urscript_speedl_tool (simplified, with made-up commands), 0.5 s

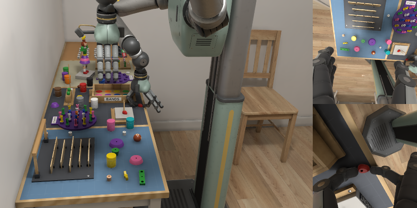R -39 722 1419, 3 100 -1, 97 -3 -25, 22, tips 0 -22 128, 23 96 135, 0 18 130, -23 93 137. L -139 385 1029, 0 100 0, -15 0 99, 126, tips 0 76 145, 23 -74 147, 0 -74 147, -23 -74 147. Base. Camera 723, 2 44 90, 100 -5 0

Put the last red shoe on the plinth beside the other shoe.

right: speedl(in_tool([0.001, 0.001, -0.024, 0.00, 0.01, -0.07]), a=5)
right: rq_move(191)
right: set_thumb([0.000, -0.006, 0.000])
right: set_index([0.000, 0.009, -0.007])
right: set_middle([0.000, 0.013, 0.001])
right: set_ring([0.000, 0.015, -0.012])
left: speedl(in_tool([0.000, 0.000, 0.000, 0.00, 0.00, 0.00]), a=5)
left: rq_move(0)
left: set_thumb([0.000, 0.000, 0.000])
left: set_index([0.000, 0.000, 0.000])
left: set_middle([0.000, 0.000, 0.000])
left: set_ring([0.000, 0.000, 0.000])
set_base([0.000, 0.000, 0.000])
